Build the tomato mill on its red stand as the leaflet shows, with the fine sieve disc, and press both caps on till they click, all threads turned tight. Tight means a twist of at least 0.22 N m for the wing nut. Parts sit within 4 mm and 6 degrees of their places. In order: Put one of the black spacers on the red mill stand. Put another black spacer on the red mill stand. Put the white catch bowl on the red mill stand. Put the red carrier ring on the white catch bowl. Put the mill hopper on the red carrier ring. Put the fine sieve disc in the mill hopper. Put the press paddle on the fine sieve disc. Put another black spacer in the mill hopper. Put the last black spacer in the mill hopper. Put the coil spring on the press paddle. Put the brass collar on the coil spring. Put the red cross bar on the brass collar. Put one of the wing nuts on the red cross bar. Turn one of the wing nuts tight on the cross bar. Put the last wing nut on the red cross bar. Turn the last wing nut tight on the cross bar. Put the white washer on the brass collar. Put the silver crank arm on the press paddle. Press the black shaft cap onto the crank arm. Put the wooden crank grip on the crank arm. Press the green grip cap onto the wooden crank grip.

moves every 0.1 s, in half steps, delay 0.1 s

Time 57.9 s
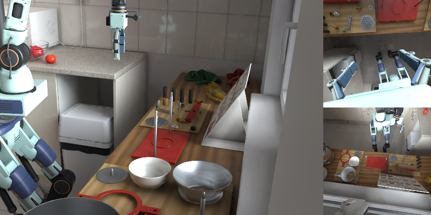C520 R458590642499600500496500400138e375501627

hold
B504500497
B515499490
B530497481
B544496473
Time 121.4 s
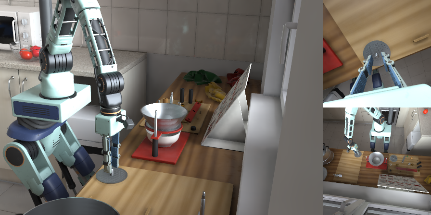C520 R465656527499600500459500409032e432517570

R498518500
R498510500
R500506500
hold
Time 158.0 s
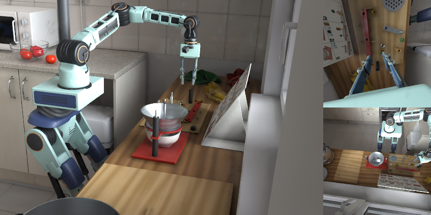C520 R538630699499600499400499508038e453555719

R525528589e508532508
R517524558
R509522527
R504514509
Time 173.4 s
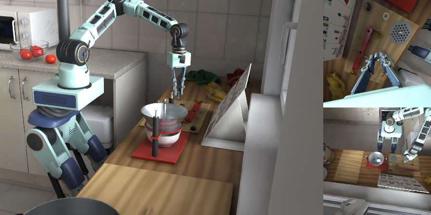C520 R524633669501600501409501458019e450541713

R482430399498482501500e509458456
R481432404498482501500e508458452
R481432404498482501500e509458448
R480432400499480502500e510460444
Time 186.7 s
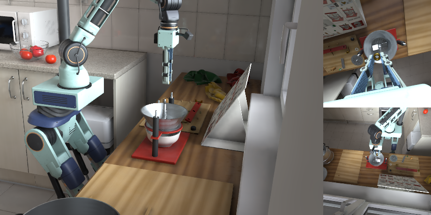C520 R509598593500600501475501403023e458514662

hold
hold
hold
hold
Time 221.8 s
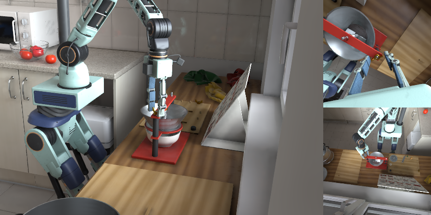C520 R500618562499600500562500421052e458514631

R500500500502390499500e483494484
R502500499502394499500
R500500500500410500500
R500498500500430500500
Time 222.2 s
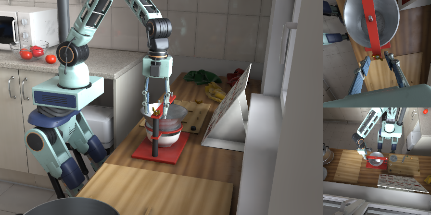C520 R500618562499600500600501493052e453513627

R500500500500462500500
R500500500
hold
R500500500500500500500
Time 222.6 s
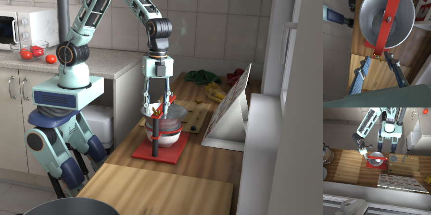C520 R500618562499600500596501526052e451512625

R500500500
R500500500500502500460
R500500500500512500460
R500500500500528500460
R500500500500562500468
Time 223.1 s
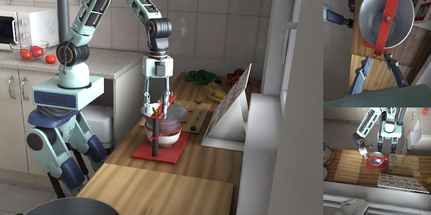C520 R500618562499600500597501523042e452512625

R500500500500594500500e519506518
R498500501500610500500
R498500501500610500500
R500500500500612500500
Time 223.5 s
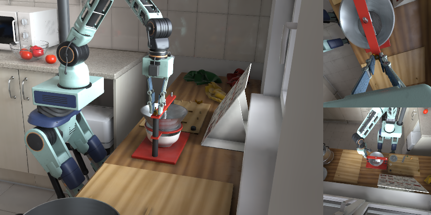C520 R500618562499600500592501461017e455513628

R500500500498610501500e524510523
R500500500498612501500
R500500500498612501500
R500500500499612498500e529516523
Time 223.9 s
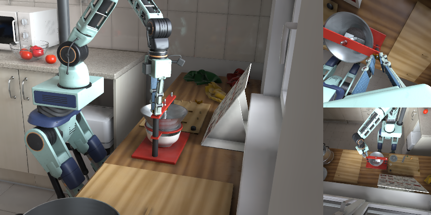C520 R500618562499600500532500405017e460515633

R500500500499612498500
R499500498498610501500
R499500498500612500500
R499500498500610500500e533526522
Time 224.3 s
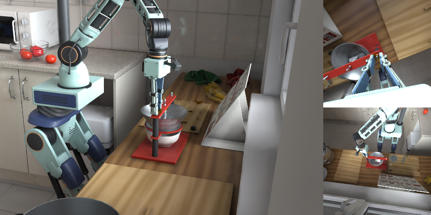C520 R500618562499600500449500414017e466519637

R499500498498610501500
R499500498498612501500
R499500498498610501500e532530519
R499500498500610500500
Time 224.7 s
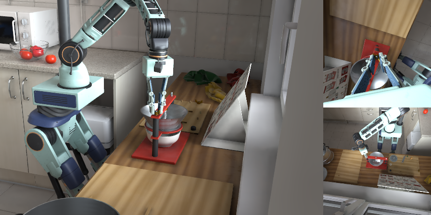C520 R500618562499600500402499481017e472524642

R498500499498612501500e534536518
R498500499498610501500
R498500499498610501500e531538517
R498500499498612501500
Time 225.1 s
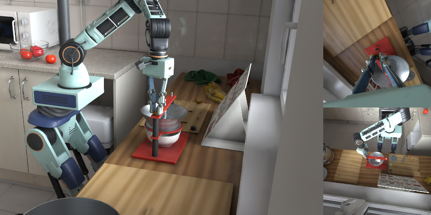C520 R501618562499600500421499561017e479531646

R498500499498612501500
R496500499498612501500e527540509
R496500499498612501500
R496500501498612501500
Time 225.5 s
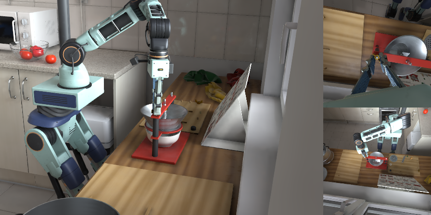C520 R501618562500600500493500600017e485539648

R496500501500612500500e522540507
R496502501500612500500
R496502501501608502500
R496502501501592502500e515532502
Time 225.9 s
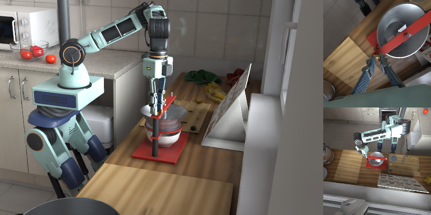C520 R501618562500600500570500571017e489547649

R496502501501570502500
R496502501501538502500
hold
hold
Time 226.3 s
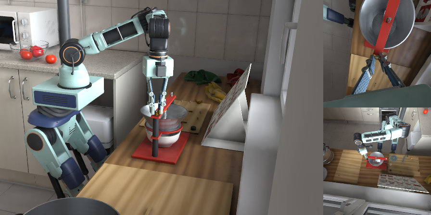C520 R501618562500600500597500526017e492552649

R497502503501488502535
R497502503501470502500
R498500501500436500500e494484500
R500500500500406500500
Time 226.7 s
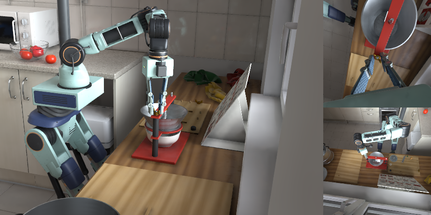C520 R500618562499600500594501535030e491551650

R500500500501392502500
R500500500501390502500e482468494
R500500500502390499500
R500500500500388500500e480466493
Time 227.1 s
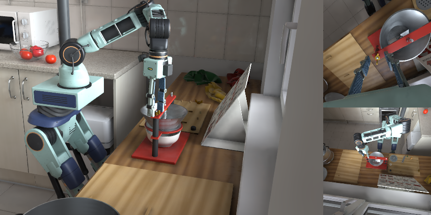C520 R500618562499600500542501591052e488544649

R500500500500390500500
R502500501501390502500
R500500500501390502500e477466490
R499500498500388500500
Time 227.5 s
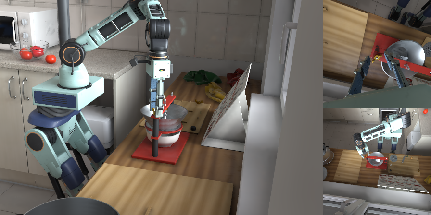C520 R500618562499600500460500591052e483536647

R499500498500388500500
R500498500500388500500e471468485
R500498500501390502500
R500500500501390502500
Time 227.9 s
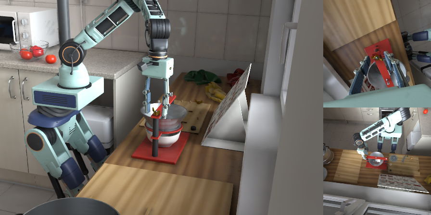C520 R500618562499600500404499530052e476529644

R500498500502388499500e470470481
R500498500502390499500
R500500500501390502500
R500500500500388500500
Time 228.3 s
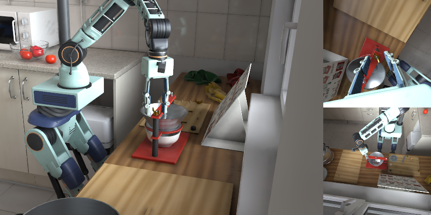C520 R500618562499600500415499448052e470522640

R500500500500390500500e472480480
R500500500500390500500
R500500500501390502500
R498498501501390502500e477486481
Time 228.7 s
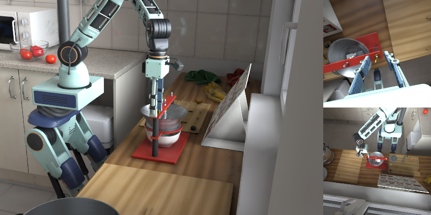C520 R500618562499600500483500401052e463517635

R500498500500388500500
R502500499500390500500
R499500498500390500500
R500500500500388500500e481492484
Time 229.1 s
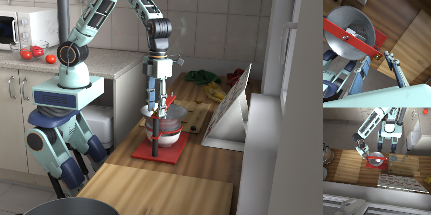C520 R500618562499600500563500422052e458514631

R500500500501388502500
R501500502501394502500
R500500500500408500500
R500500500500432500500
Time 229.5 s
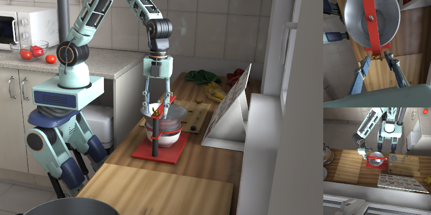C520 R500618562499600500600501495052e453513627

R500500500500462500500
R500500500500488500500
hold
hold
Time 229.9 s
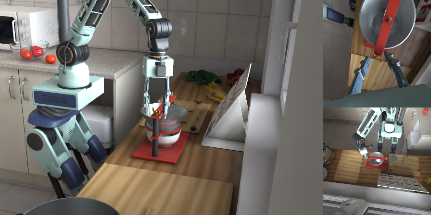C520 R500618562499600499596501528052e451512625

R500500500502512499460
R500500500500530500460
R500500500500564500460e514504515
R500500500499596498466
